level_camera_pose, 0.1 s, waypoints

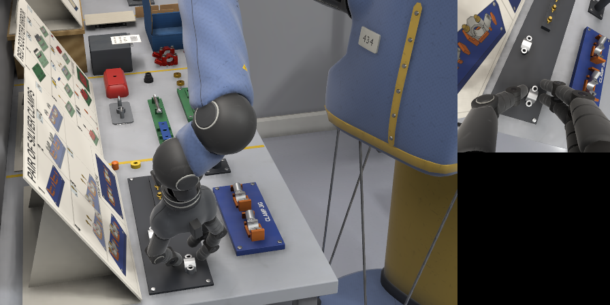R -87 777 1038, -2 91 42, 86 -20 47, 22, tips 0 -23 177, 15 21 178, -15 22 178. Base. Camera 813, -1 49 87, 100 2 0
R478694510498591542586480547022t500500500i500500500m500500500 B500500500

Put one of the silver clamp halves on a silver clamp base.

R478696510498591542586480548021t500501500i500499500m500499500
